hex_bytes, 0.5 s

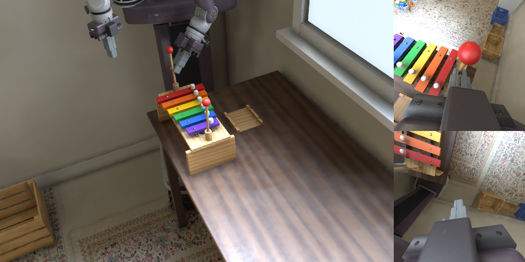R -352 689 1227, 0 100 -1, -64 0 -77, 0. L -157 810 1290, -56 71 -43, -61 0 80, 7. Base. Camera 1743, -7 65 76, 100 10 0

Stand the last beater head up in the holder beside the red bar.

800800800800800800FFF74A7FC8A6800800800FFF800800800
